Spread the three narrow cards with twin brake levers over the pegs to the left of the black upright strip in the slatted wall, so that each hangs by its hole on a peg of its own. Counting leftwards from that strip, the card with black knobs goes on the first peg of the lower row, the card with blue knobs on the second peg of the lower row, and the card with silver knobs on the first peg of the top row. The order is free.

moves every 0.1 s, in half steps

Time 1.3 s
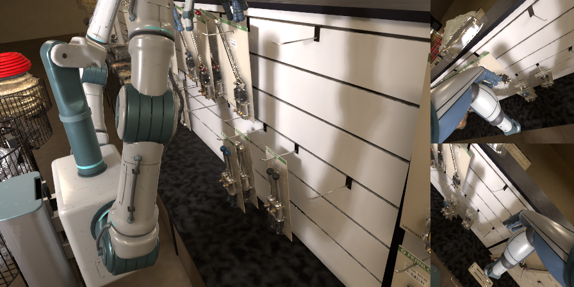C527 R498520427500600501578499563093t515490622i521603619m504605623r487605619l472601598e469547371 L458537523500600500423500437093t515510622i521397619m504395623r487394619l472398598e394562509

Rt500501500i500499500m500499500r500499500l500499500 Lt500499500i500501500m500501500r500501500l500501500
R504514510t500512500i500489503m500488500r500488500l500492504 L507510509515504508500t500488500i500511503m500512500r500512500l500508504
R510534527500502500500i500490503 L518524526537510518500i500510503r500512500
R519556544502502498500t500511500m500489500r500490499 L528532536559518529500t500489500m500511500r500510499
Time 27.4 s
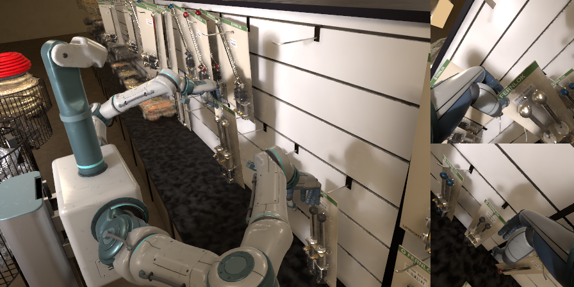C527 R549646430507600505580491560027t515526622i521569623m504568623r488569619l472571608e503599327 L495605534535588533416545469000t516461621i521446621m504451623r488451618l472449606e378610532

L527408441501504496500
L525408441e564464506
L526408443504504497500
L528412443
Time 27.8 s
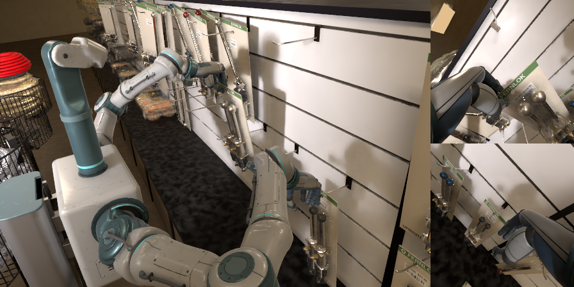C527 R549646430507600505580491560027t515526622i521569623m504568623r488569619l472571608e503599327 L502586522536587533416546472000t516461621i521447621m504451623r488452618l472449606e393601533

L530410445501502496500
L532412446501504496500t500464478r501503498
L535416450
L537416454e564452472
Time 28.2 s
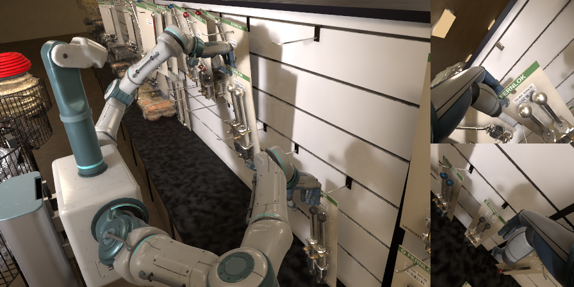C527 R549645430507600505580491560027t515526622i521569623m504568623r488569619l472571608e503599327 L509568511538587532415546473000t516462621i521447621m504451623r488451618l472449606e407588528

L540418457503502495500
L540424459
L535430464
L530438469502502498500
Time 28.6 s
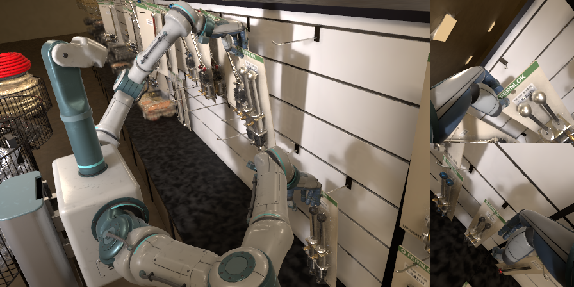C527 R549646430507600505580491560027t515526622i521569623m504568623r488569619l472571608e503599327 L519553503538587532415547475000t515461621i521447621m504451623r488451618l472449606e420578520

L522450474
L517462481e527486476
L509478491501500496500
L501490496i499514494m502516490r500503499
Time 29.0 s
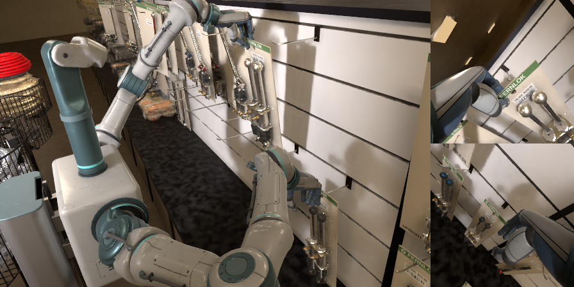C527 R549646430507600505580491560027t515526622i521569623m504568623r488569619l472571608e503599327 L522548500539587531415547475000t516461621i521447621m504451623r488451618l472449606e426574514

hold
hold
hold
hold
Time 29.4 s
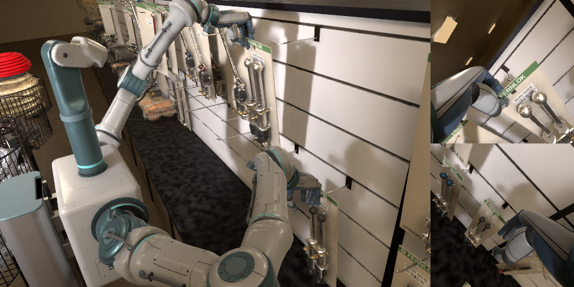C527 R549646430507600505580491560027t515526622i521569623m504568623r488569619l472571608e503599327 L522548500539586532415547475000t515461621i521447621m504451623r487451618l472449606e425574514

L513490506
L530486513
L539486516t500464478i499515494m502517490r501504498
L539488516
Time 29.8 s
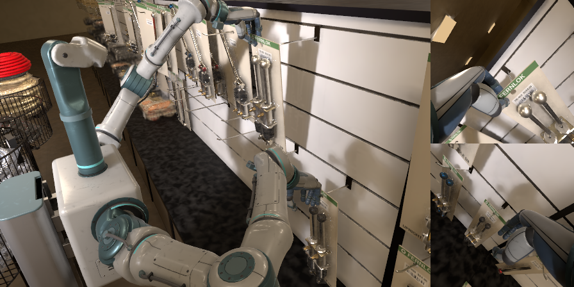C527 R549646430507600505580491560027t515526622i521569623m504568623r488569619l472571608e503599327 L530546503539587532415547475000t515461621i517446620m504451623r488451618l472449606e429573511

L534488513t500464478i501517493
L528488510i503518492e522504486
L520490509e519506489
L515494506t500464478i501515493r501502499
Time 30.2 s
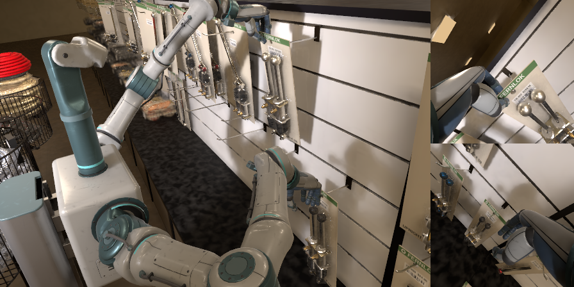C527 R549646430507600505580491560027t515526622i521569623m504568623r488569619l472571608e503599327 L536546506539587532415547475000t515461621i519447620m503452623r488452618l472449606e434573508

L511496504
L509498503
L510500502
L510500502
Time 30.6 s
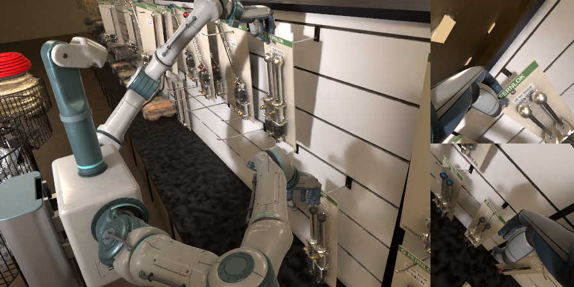C527 R549645430507600505580491560027t515526622i521569623m504568623r488569619l472571608e503599327 L539547507539587532415547475000t515461621i518447620m503451624r488451618l472449606e436573506

hold
hold
hold
Lt499464479m503518489
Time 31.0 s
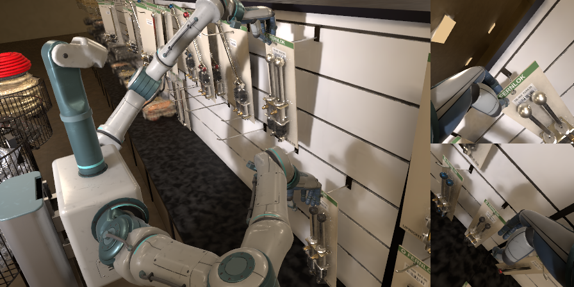C527 R549646430507600505580491560027t515526622i521569623m504568623r488569619l472571608e503599327 L540548508539586532415547475000t515461621i518447620m503451624r488451618l472449606e436574507

L498492498
hold
L502494500502500498500
L513498504
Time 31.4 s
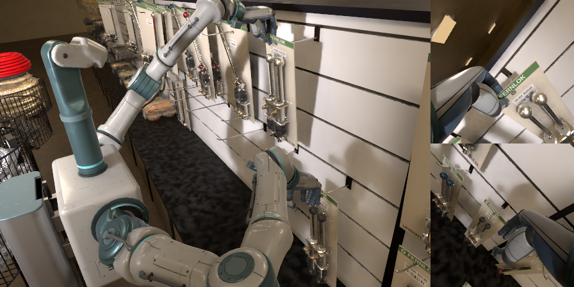C527 R549646430507600505580491560027t515526622i521569623m504568623r488569619l472571608e503599327 L541548508539586532416548476000t514462622i518447620m503451624r488451618l472449606e437574506

L524500508
L530498510
L530496511
L528498512
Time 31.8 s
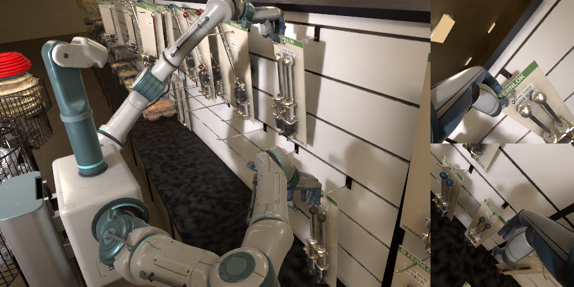C527 R549646430507600505580491560027t515526622i521569623m504568623r488569619l472571608e503599327 L548549511539586532415547475000t514461622i518447620m503451624r488451618l472449606e441574502

L522502509
L513506504
L504504501
hold
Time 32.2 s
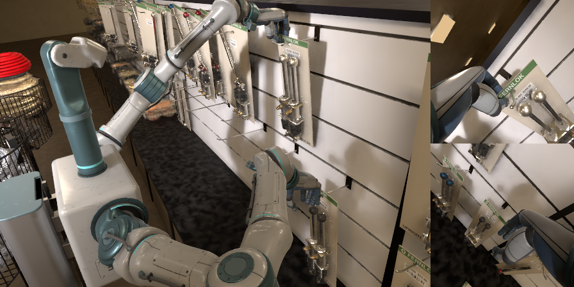C527 R549645430507600505580491560027t515526622i521569623m504568623r488569619l472571608e503599327 L550550512540586532416548476000t515461621i518447620m503451624r488451618l472449606e443574500

Li502516493m503519487
hold
hold
L500494498
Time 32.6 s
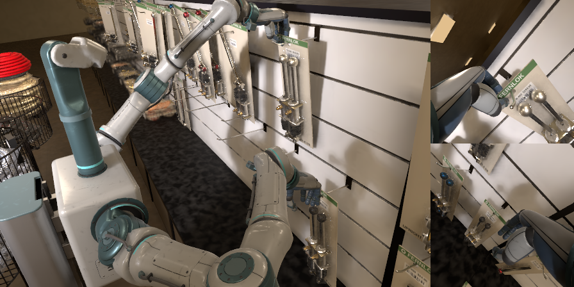C527 R549645430507600505580491560027t515526622i521569623m504568623r488569619l472571608e503599327 L551550512540586532416548475000t515461621i519447620m504451624r488451618l472449606e443574500

hold
hold
hold
L500502500500500500500t498477489i501510496m502512493r500502499
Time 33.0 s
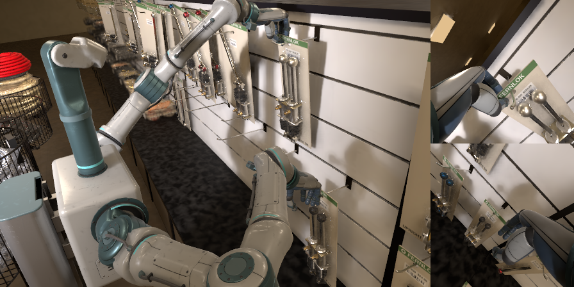C527 R549646430507600505580491560027t515526622i521569623m504568623r488569619l472571608e503599327 L551550512539586532416548475000t515461622i519447620m504451623r488451618l472449606e443574500

Lt499496499i500502500m500502499r500501500
Lt500502500i500499500m500498500r500498500l500498500
Lt500504500i500497500m500497500r500496500l500496501
Lt499507499i500490501m500490499r500489500l500491501
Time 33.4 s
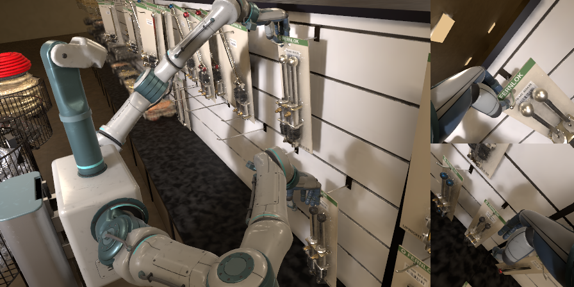C527 R549645430507600505580491560027t515526622i521569623m504568623r488569619l472571608e503599327 L551550512539586532416547475005t515465622i518442622m503448624r488447619l472446607e443574500

Lt499512499i501484501m501483500r500486501l500482501
Li502481501m501487500r500490500
Lt500504501i502491500m501492500r499491500
Li502502499m500497499l500496500
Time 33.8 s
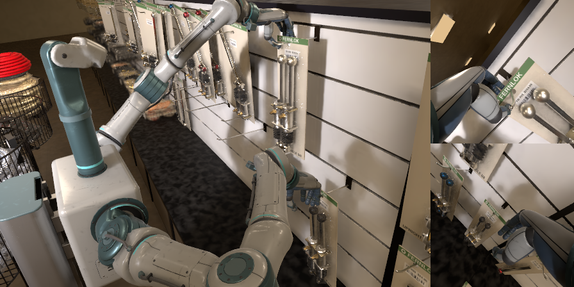C527 R549645430507600505580491560027t515526622i521569623m504568623r488569619l472571608e503599327 L551550512539586532416548475031t514475622i520425624m504432623r488433619l473430608e443574500

Li501508499
hold
hold
hold
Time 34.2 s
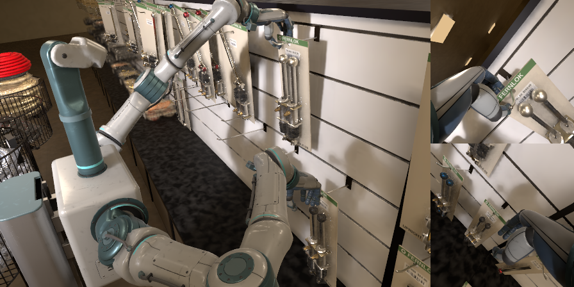C527 R549645430507600505580491560027t515526622i521569623m504568623r488569619l472571608e503599327 L551550512539586532416548475027t515474622i521432623m504431623r487431619l472428608e443574500

hold
L498492500
L496470499
L489454496
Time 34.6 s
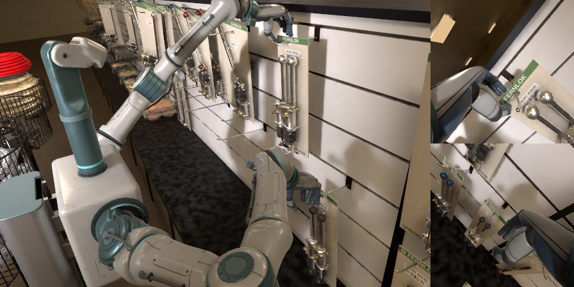C527 R549645430507600505580491560027t515526622i521569623m504568623r488569619l472571608e503599327 L550546512539586532416548475027t515474622i521432623m504431623r487431619l472428608e443573498

L472452492
L452460489
L428478491e455498552
L416492491e443508566
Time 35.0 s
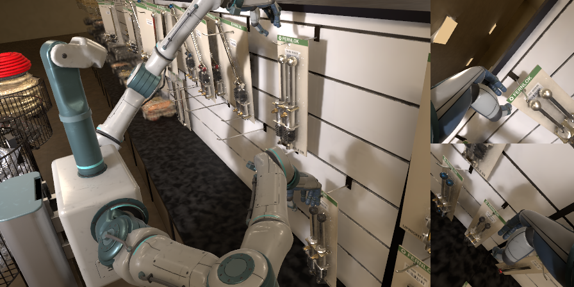C527 R549645430507600506580491560027t515526622i521569623m504568623r488569619l472571608e503599327 L538539510540586532416548476027t515474622i521432623m504431623r487431619l472428608e438569500

L411496490e440506558
L413498485e443504547
L414496483e445504539
L423496486e452502528
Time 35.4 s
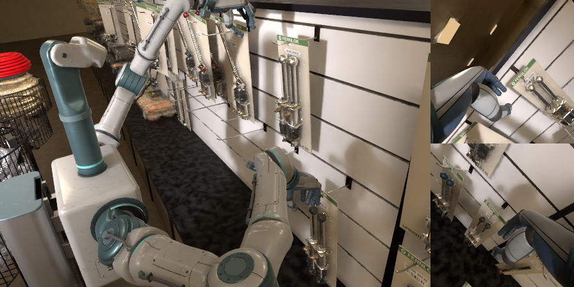C527 R549645430507600506580491560027t515526622i521569623m504568623r488569619l472571608e503599327 L519538507540586532416549476027t515474622i521432623m504431623r487431619l472428608e425571512

L438498490e462502518
L459500494
L481500497
hold
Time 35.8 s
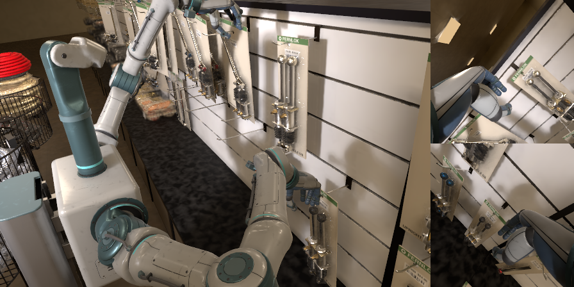C527 R549645430507600505580491560027t515526622i521569623m504568623r488569619l472571608e503599327 L511538506540586532416548476027t515474622i521432623m504431623r487431619l472428608e419571515

hold
hold
hold
R500500500
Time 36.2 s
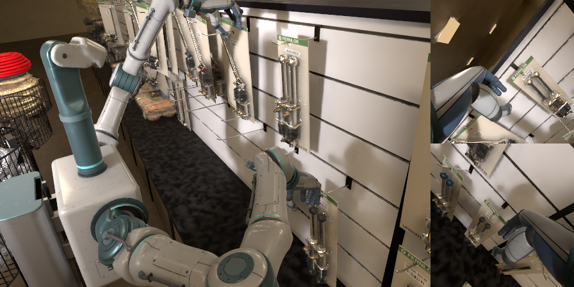C527 R549645430507600505580491560027t515526622i521569623m504568623r488569619l472571608e503599327 L511538506540586532416548476027t515474622i521432623m504431623r487431619l472428608e419571515

hold
hold
hold
hold
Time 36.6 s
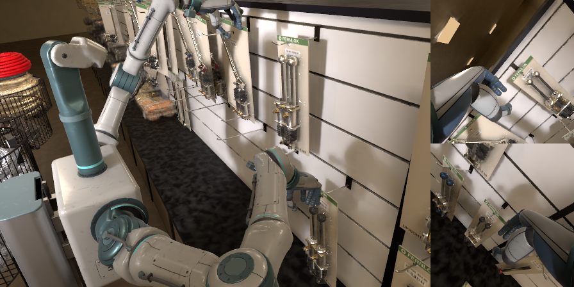C527 R549645430507600505580491560027t515526622i521569623m504568623r488569619l472571608e503599327 L511538506539586532416548476027t515474622i521432623m504431623r487431619l472428608e419571515

hold
hold
hold
hold
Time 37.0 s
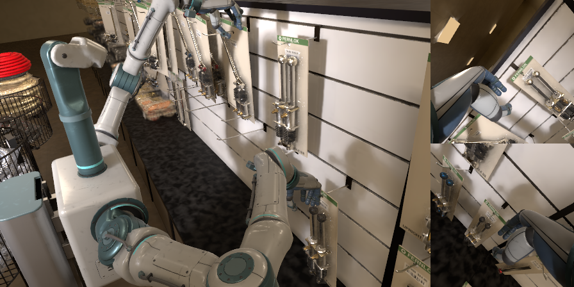C527 R549645430507600505580491560027t515526622i521569623m504568623r488569619l472571608e503599327 L511538506539586532416548476027t515474622i521432623m504431623r487431619l472428608e419571515

hold
hold
hold
hold
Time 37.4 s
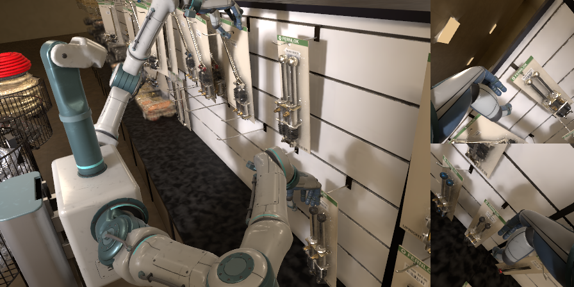C527 R549645430507600505580491560027t515526622i521569623m504568623r488569619l472571608e503599327 L511538506539586532416548476027t515474622i521432623m504431623r487431619l472428608e419571515

hold
hold
hold
hold
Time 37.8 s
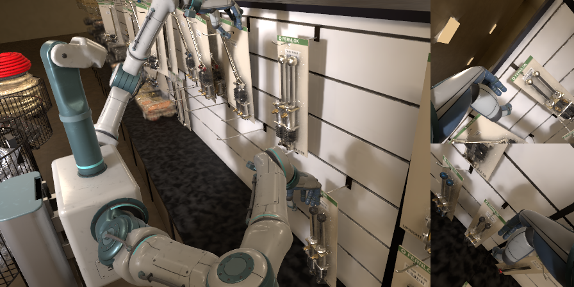C527 R549645430507600505580491560027t515526622i521569623m504568623r488569619l472571608e503599327 L511538506539586532416548476027t515474622i521432623m504431623r487431619l472428608e419571515

hold
hold
hold
hold
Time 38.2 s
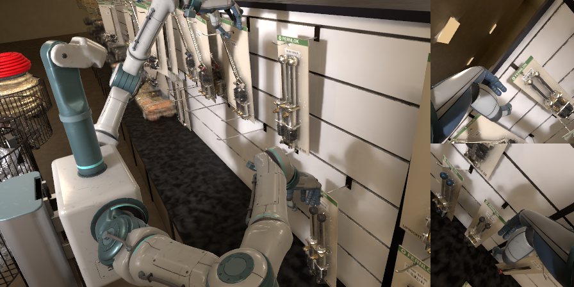C527 R549645430507600505580491560027t515526622i521569623m504568623r488569619l472571608e503599327 L511538506539586532416548476027t515474622i521432623m504431623r487431619l472428608e419571515

hold
hold
hold
hold
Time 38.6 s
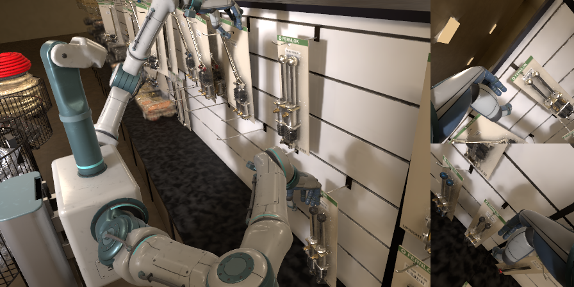C527 R549645430507600505580491560027t515526622i521569623m504568623r488569619l472571608e503599327 L511538506539586532416548476027t515474622i521432623m504431623r487431619l472428608e419571515

hold
hold
hold
hold
